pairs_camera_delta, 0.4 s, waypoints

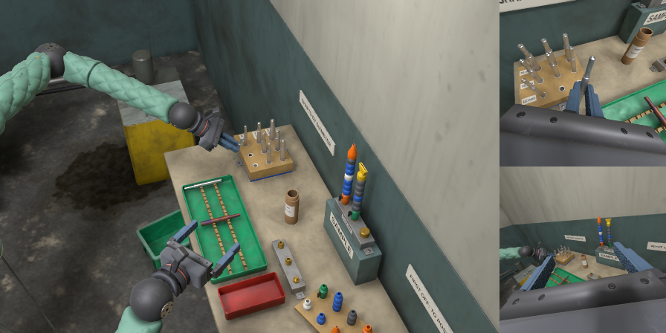R -82 160 1305, 57 -54 62, 82 38 -42, 110. L -47 -66 1925, 81 46 37, -20 81 -55, 11. Base. Camera 1459, -2 -71 -71

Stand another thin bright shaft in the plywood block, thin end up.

R: position x=+0 y=+0 z=+0 rotation rx=+0.0 ry=-0.1 rz=+0.1 | L: position x=+37 y=-35 z=+38 rotation rx=-11.2 ry=+3.2 rz=-18.9 grip=-11 | base forward=+0 left=+0 turn_left=+0.0
